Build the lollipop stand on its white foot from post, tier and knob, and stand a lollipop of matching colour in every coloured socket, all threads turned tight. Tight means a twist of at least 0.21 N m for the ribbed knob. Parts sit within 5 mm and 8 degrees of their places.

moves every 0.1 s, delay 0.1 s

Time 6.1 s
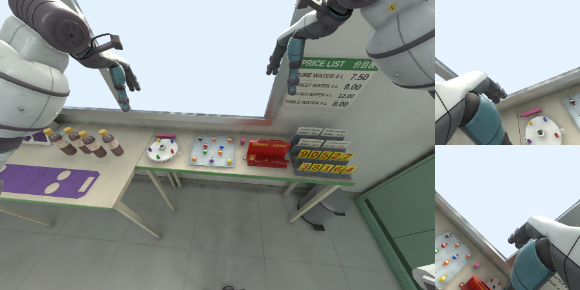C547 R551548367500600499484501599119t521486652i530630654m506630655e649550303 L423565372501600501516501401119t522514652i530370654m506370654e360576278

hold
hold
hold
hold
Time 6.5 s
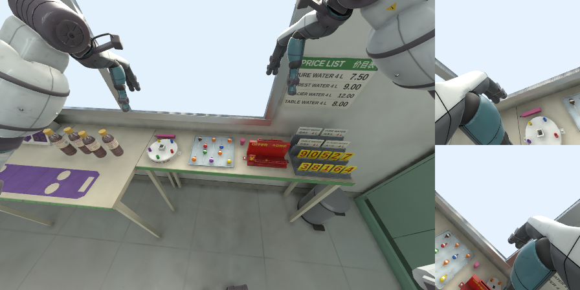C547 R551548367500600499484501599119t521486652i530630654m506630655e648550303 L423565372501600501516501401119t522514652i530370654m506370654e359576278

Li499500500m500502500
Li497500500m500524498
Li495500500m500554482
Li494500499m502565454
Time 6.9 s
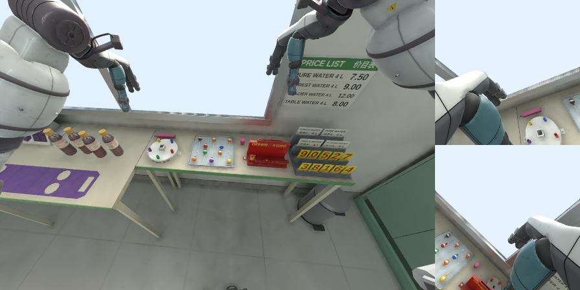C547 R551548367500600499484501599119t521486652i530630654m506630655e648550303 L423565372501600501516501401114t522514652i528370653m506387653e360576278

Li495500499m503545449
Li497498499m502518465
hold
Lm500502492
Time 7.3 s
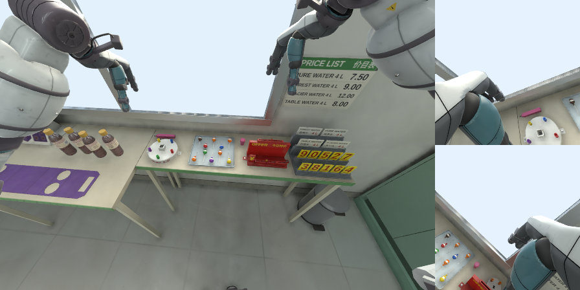C547 R551548367500600499484501599119t521486652i530630654m506630655e648550303 L423565372501600501516501401084t522514652i522373654m508445599e360576278

Li500501500m500501495
R503504500 L499504502t500497501i500505501
R508511500501499500500 L498510505500501498500t500493501i500507501
R516522499501498500500 L496521510500502496500t500490501i500509501
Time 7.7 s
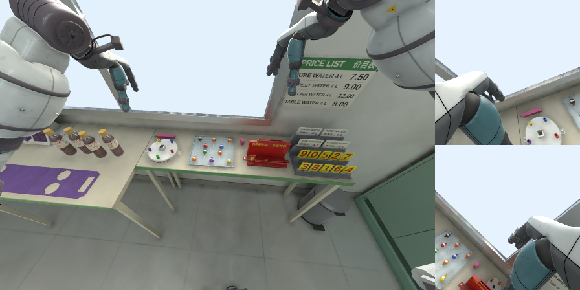C547 R552549367500600500484500599119t521486652i530630654m506630655e649550302 L423566372501600501516501401081t522512652i522375654m508446593e360576278

R524532498502497500500 L493529516500502495500t500490500i500510500
R531542498502497501500 L489538522500502494500t499490500i499510500
R537549498503496501500 L487545526501503492500t499490500i499510500
R540554497503496501500 L486552528501504491500t500489500i500510500
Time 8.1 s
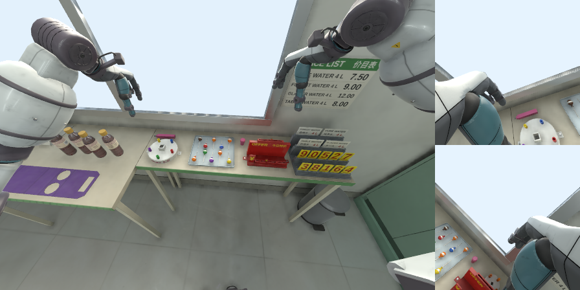C547 R562564367500600502480498598119t521486652i530630654m506630655e659551288 L419579380509600500512499401061t521498653i521388654m508446593e360582274

R541555497503496501500 L486554529501504491500t500489500i500510500
R541555497503496501500 L486554530502503491500t500489500i500510500
R540554498503496501500 L485554531502503491500t500489500i500510500
R535549498503496501500 L485555531501503491500t500490500i501511500e510519496
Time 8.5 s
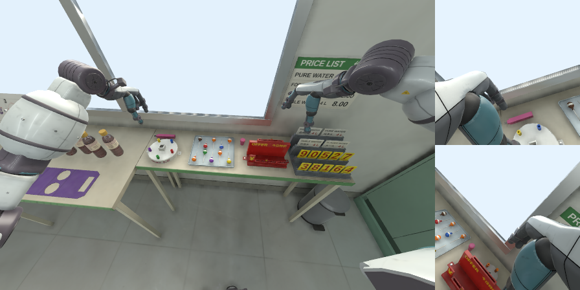C547 R579586366499600506474494596119t521486652i530630654m506630654e671543262 L414600392522597500507499400040t521485653i521401654m508446593e362593269

R529539499502497501500 L485555531501504491500t500491500i501511500
R521528499501498501500 L485555531502504491500t500491500i501511500
R514519499501499501500 L486556531502503491500t500491500i500504500
R508511500 L487554530502503491500t500491500i500504500
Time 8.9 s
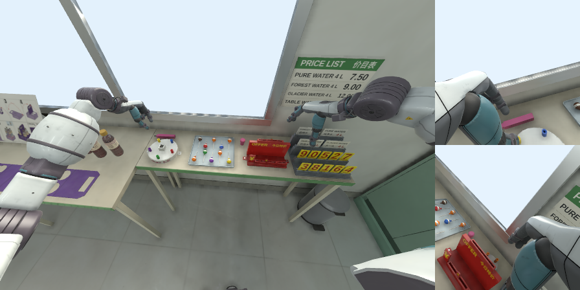C547 R590601365497600508470491595119t521486652i530630654m506630654e674533250 L408623405535594499501499400022t521473653i523415655m508446593e367600270

L487551528501503492500t501499500i501504500m500500499
L488545525501502493500t501491498i502513498m500500497
L491536521501502494500t500498500i500501500m500499500
L494526515501501496500t500495499i500502499m500499500
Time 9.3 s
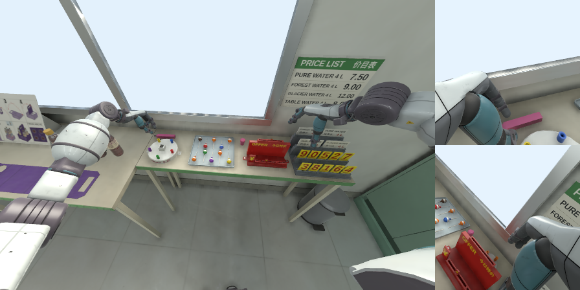C547 R592603365497600509470490595119t521486652i530630654m506630654e674532248 L403642416546589498497500400009t522465652i524423654m508446591e377605276

L496516510501501498500t501490498i501508498m500500497
L498509505t500502501i500497501m500500501
L500504502501500500500i499494502
hold
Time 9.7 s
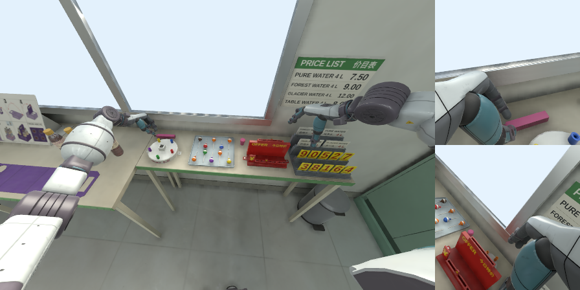C547 R592603365497600509470490595119t521486652i530630654m506630654e674532248 L402649420548587498495501400007t522461653i524423654m508446591e382605282

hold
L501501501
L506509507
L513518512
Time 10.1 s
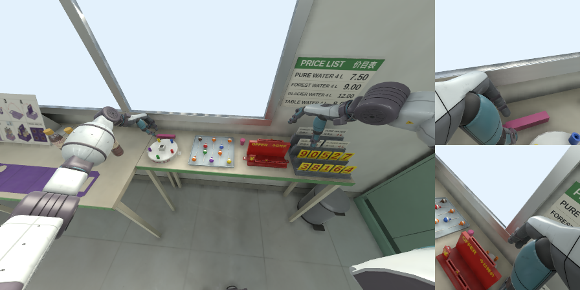C547 R592603365497600509470490595119t521486652i530630654m506630654e674532248 L402649420548588499495501400013t521466654i523419655m508445593e382606282

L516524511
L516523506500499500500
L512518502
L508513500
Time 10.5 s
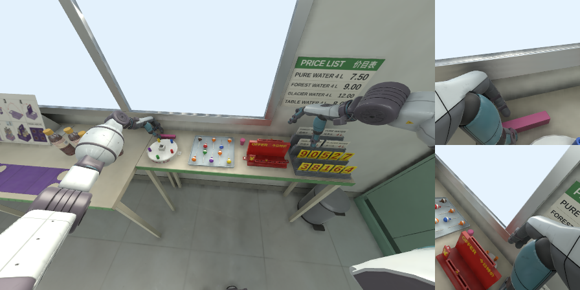C547 R592603365497600509470491595119t521486652i530630654m506630654e674532248 L408658424549587499496501400013t521466654i523419655m508445593e388607285

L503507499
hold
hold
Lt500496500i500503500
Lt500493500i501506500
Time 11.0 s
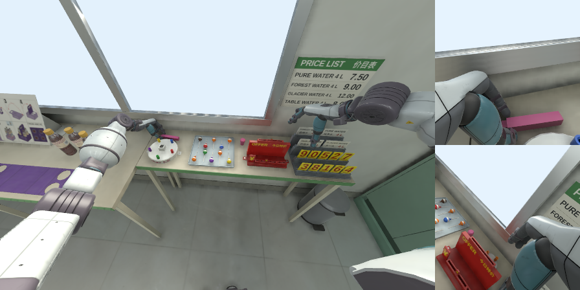C547 R592603365497600509470490595119t521486652i530630654m506630655e674532248 L410661424549587499496501400013t522466654i523419655m508445593e390609285

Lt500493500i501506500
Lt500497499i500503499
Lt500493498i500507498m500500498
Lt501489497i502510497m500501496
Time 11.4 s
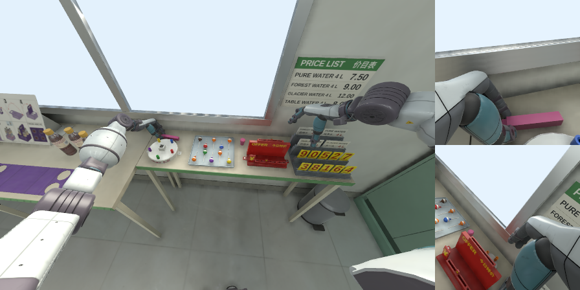C547 R592603365497600509470490595119t521486652i530630654m506630654e674532248 L410661424548587499496501400006t522461654i524423655m508445593e390609285

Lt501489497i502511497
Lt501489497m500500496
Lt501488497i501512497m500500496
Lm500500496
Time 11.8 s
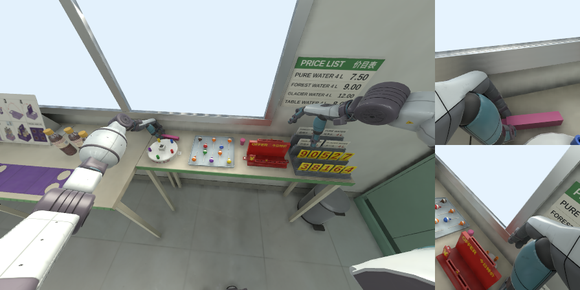C547 R592603365497600509470490595119t521486652i530630654m506630654e674532248 L410661424548587499496501400004t522459653i524424655m508446589e390609285

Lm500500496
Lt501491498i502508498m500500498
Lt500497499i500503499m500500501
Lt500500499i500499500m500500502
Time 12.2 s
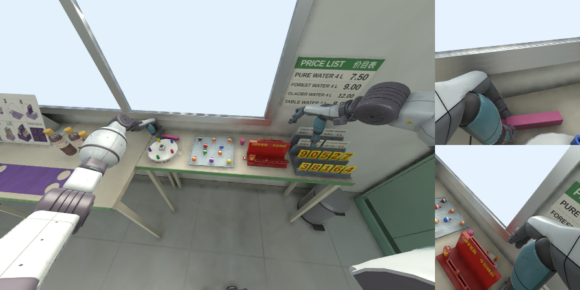C547 R592603365497600509470490595119t521486652i530630654m506630654e674532248 L410661424548587499496501400004t521460653i524424655m509446584e390609285

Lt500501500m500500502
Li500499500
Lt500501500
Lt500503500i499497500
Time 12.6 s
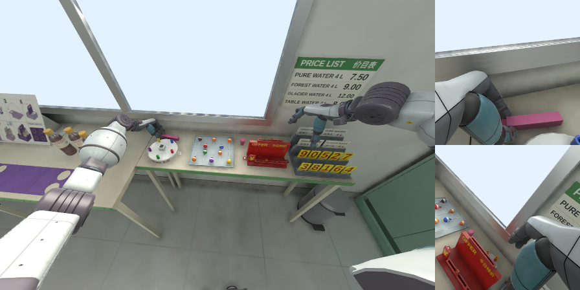C547 R592603365497600509470490595119t521486652i530630654m506630654e674532248 L410661424548587499496501400007t521462653i524422655m509446586e390609285

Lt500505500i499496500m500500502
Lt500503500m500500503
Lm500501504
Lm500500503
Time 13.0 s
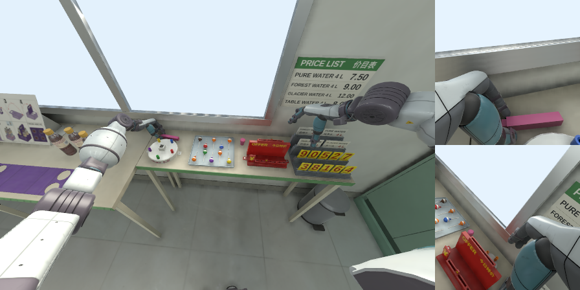C547 R592603365497600509470490595119t521486652i530630654m506630654e674532248 L410661424548587499496501400013t521466653i523419655m509446588e390609285

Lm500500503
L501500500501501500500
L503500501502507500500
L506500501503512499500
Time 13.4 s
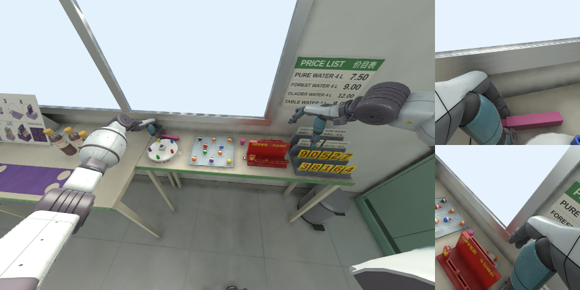C547 R592603365497600509470490595119t521486652i530630654m506630654e674532248 L410661424548588499496502400013t521465653i523418655m509446592e390609285

L507499501503512499500
L507500499502509500500
L506500499501505500500
L506500499m500499501
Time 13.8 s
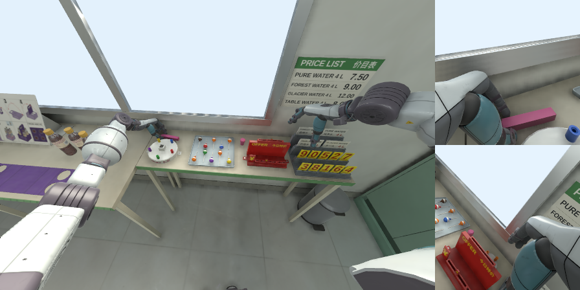C547 R592603365497600509470490595119t521486652i530630654m506630654e674532248 L412661423548587496481506402013t521465653i523418655m509446592e393607289

L505500499
L504500499
hold
hold
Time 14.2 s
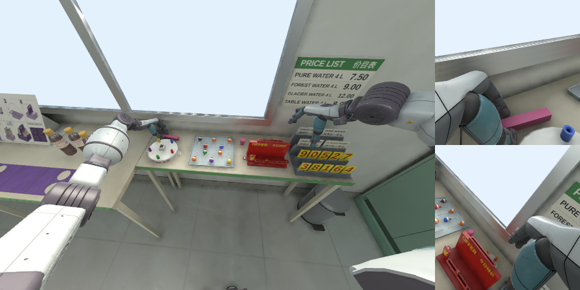C547 R592603365497600509470490595119t521486652i530630654m506630655e674532248 L414661423548587495479506402013t521465653i523418655m509445593e393608289

Lt500498500i500504500
Lt500494500i501507500
Li501507500
Lt500495500
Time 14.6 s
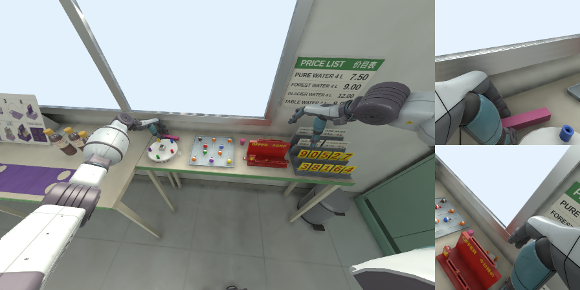C547 R592603365497600509470490595119t521486652i530630654m506630654e674532248 L414661423548587495479506402009t521463653i523422656m509445593e393608289

Lt501498499i501505498m500500499
Lt501494498i501508497m500501497
Lt501493498i501508498m500501496
Lt501491498i501508498m500500496
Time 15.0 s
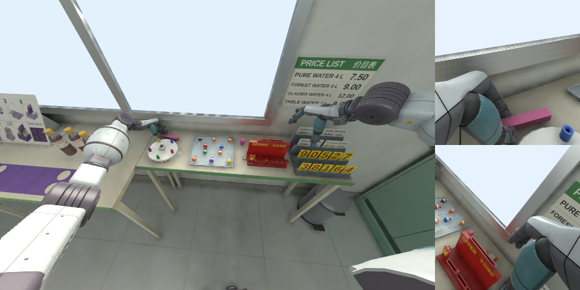C547 R592603365497600509470490595119t521486652i530630654m506630655e674532248 L414661423548587495479506402006t521462653i524425655m509445592e393608289

Lt501489497i502511497m500500496
Li502510497m500500496
Lm500500496
L500499500t501489497i501511497m500500496
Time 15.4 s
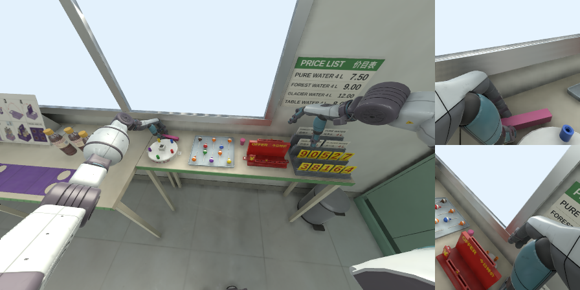C547 R592603365497600509470490595119t521486652i530630654m506630654e674532248 L414661423548587495479506402005t521461653i524426655m509446587e393608289

L500492500t502488497i502512496m500500496
L500484500m500500496
L501475498501499503500m500500497e485496492
L503471494501498507500m500499498
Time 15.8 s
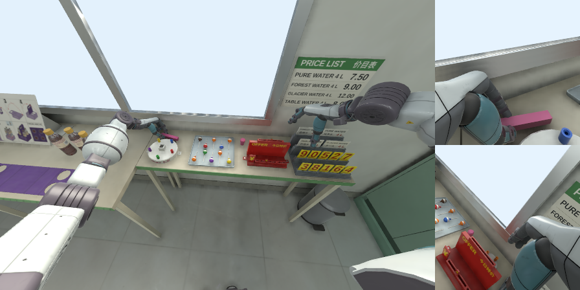C547 R592603365497600509470490595119t521486652i530630654m506630654e674532248 L414658423548587495479506402004t521461653i525426655m509445581e392607289

L506465487502497514500
L509461481504496520500
L512457476505495526500
L514457472505495531500
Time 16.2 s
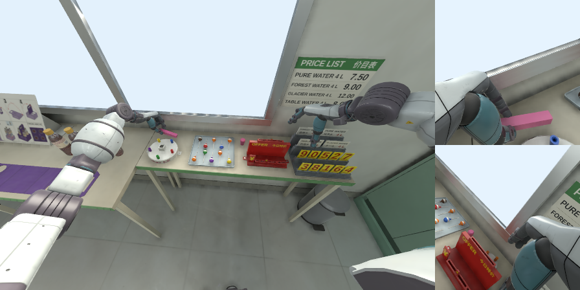C547 R592603365497600509470490595119t521486652i530630654m506630654e674532248 L416645418531595500482506402005t521461653i525426655m509445579e382606281

L514462471504496535500
L512472471504497536500
L510484471504498536500
L508490472504498537500
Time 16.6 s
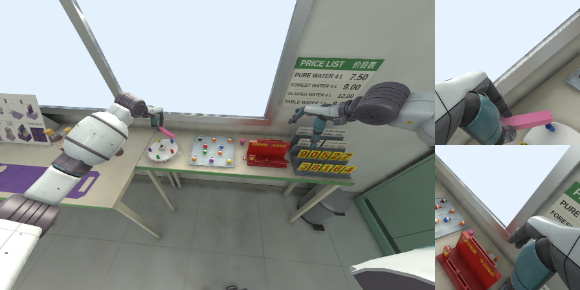C547 R592603365497600509470490595119t521486652i530630654m506630654e674532248 L419630407484598508486505401005t521461653i525426655m509445579e373601276

L506494473503498536500
L506496474503498533500
L505499479502499528500
L504502485501499522500
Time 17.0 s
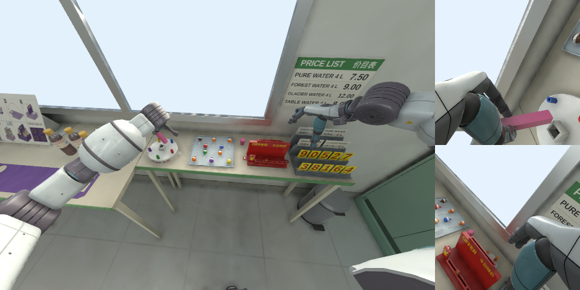C547 R592603365497600509470490595119t521486652i530630654m506630654e674532248 L420626395439579513487506401005t521461653i525426655m509445579e374600278

L501502492501499514500t504488497i501511497m500500499
hold
hold
L500500500
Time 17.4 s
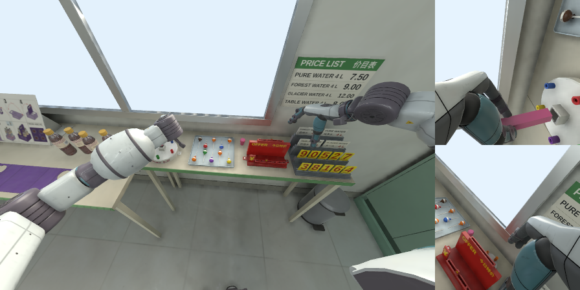C547 R592603365497600509470490595119t521486652i530630654m506630654e674532248 L420626391424563514486505401005t522461653i524426655m509445579e375601279

L501501499499500500500
L500502500498500500500e500497503
L500504501497500500500e500496504
L499504501497500500500t501487496i501512496
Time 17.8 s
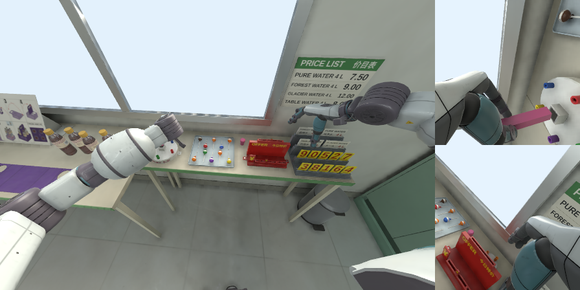C547 R592603365497600509470490595119t521486652i530630654m506630654e674532248 L421626391424564513486504401005t523461653i524426655m509445578e376601279

L500505500
L500505500
L500506500
L498504500
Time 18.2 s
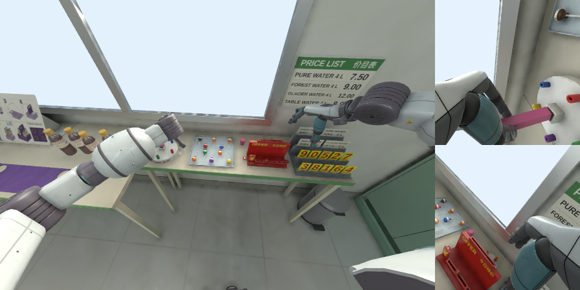C547 R592603365497600509470490595119t521486652i530630654m506630654e674532248 L420629391424564511486501401005t522460653i524426655m509445578e376600280

L496502500
L496500501500500501500
L497501501
L502503500501500504500
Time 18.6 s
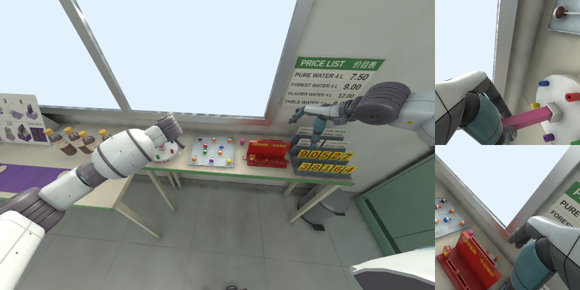C547 R592603365497600509470490595119t521486652i530630654m506630654e674532248 L419630391424564511487501401005t522460653i524425655m509445578e375601279

L507505499501500508500
L511508498501500510500
L511509498501500510500t501488497
L509511499501500508500
